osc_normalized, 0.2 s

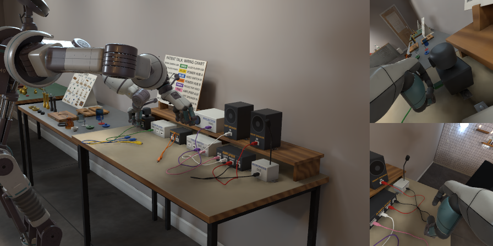R 578 -513 1038, 25 0 -97, -1 -100 0, 20, tips 24 30 133, 25 86 135, 9 54 93. L 763 271 823, 6 7 -100, 0 -100 -7, 0, tips 24 -48 134, 28 -66 137, 9 -56 78. Base. Camera -582 -2102 1571, 57 78 -26, 81 -59 0

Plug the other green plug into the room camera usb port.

[0.000, 0.000, 0.000, 0.000, 0.000, 0.000, 0.66, 0.000, 0.000, 0.000, 0.000, 0.000, 0.000, 0.000, 0.000, 0.000, 0.018, -0.002, 0.000, 0.060, -0.001, 0.002, 1.00, 0.000, 0.000, 0.000, 0.000, 0.000, 0.000, 0.000, 0.000, 0.000, 0.000, 0.000, 0.000]
